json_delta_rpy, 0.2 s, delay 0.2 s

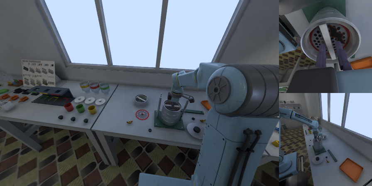R 497 35 160, -1 1 -100, 99 -11 -1, 22. Camera 27 195 601, 79 10 -60, 12 -99 0

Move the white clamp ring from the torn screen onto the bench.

{"arm": {"position": {"x": 2.5, "y": 0.3, "z": -0.1}}}
